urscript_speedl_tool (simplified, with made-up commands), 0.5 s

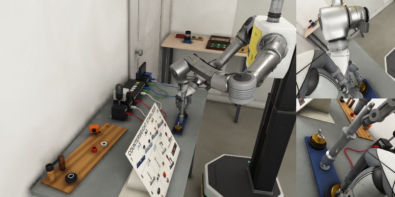R 231 832 1400, 0 100 0, -91 0 -42, 3, tips 16 35 134, 17 62 135, 7 47 76, -11 43 68. L 214 706 1327, 0 100 0, -32 0 -95, 3, tips 16 -37 134, 18 -63 135, 7 -49 68, -12 -46 60. Base. Camera 1703, 1 48 88, 100 -3 0

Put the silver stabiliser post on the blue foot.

right: speedl(in_tool([-0.001, -0.002, 0.006, 0.00, 0.00, 0.00]), a=5)
right: rq_move(255)
right: set_thumb([0.002, 0.014, -0.006])
right: set_index([0.001, -0.010, -0.005])
right: set_middle([0.000, 0.002, -0.011])
right: set_ring([0.000, 0.002, -0.005])
left: speedl(in_tool([-0.004, 0.004, 0.012, 0.04, -0.01, 0.00]), a=5)
left: rq_move(255)
left: set_thumb([0.000, 0.000, 0.000])
left: set_index([0.000, 0.000, 0.000])
left: set_middle([0.000, 0.000, 0.000])
left: set_ring([0.000, 0.000, 0.000])
set_base([0.000, 0.000, 0.000])
